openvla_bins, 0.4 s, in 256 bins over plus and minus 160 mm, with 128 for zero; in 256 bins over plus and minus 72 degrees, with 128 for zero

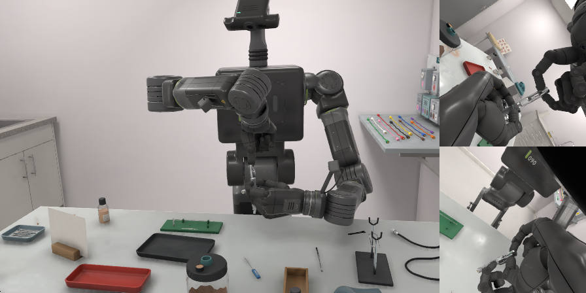R 84 42 977, 9 95 29, 19 -30 93, 1, tips 19 34 106, 20 55 109, 7 45 63, -10 43 56, -22 42 51. L 74 90 993, -70 -31 64, 71 -20 67, 0, tips 18 -35 106, 19 -55 108, 7 -45 63, -10 -43 56, -22 -42 51. Base. Camera 502, -4 -97 -24

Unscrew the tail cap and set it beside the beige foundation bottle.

128 126 129 126 102 121 0 128 128 128 128 128 128 128 128 128 128 128 128 128 128 128 128 128 128 128 128 128 0 128 128 128 128 128 128 128 128 128 128 128 128 128 128 128 128 128 128
